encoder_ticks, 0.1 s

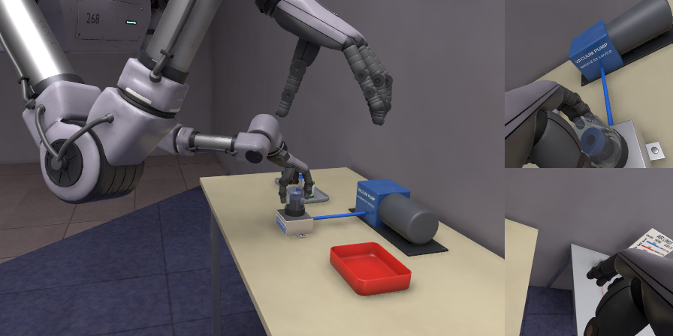R joints 31 14 122 -164 115 -171, 505 -197 1279, 0 1 -100, 100 0 0, 96, tips 15 -12 123, 26 105 124, 5 106 125, -16 106 122, -40 102 103. L joints -14 5 103 -25 -67 57, 375 374 949, -1 0 -100, -66 -75 1, 61, tips 15 -8 124, 24 -85 125, 5 -84 125, -11 -40 65, -27 -37 59. Torso joints 667. Base. Camera 548 -719 1354, -25 93 -28, 96 27 1
2406,2212,3434,185,3359,97,96,15,-12,123,26,105,124,5,106,125,-16,106,122,-40,102,103,1891,2108,3217,1761,1286,2691,61,15,-8,124,24,-85,125,5,-84,125,-11,-40,65,-27,-37,59,667,0,0,2048

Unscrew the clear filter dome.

2406,2211,3434,184,3359,96,96,15,-12,123,26,105,124,5,106,125,-16,106,122,-40,102,103,1834,2211,3273,1996,1416,2402,61,15,-8,124,23,-85,125,5,-85,125,-12,-40,65,-27,-37,59,667,0,0,2048
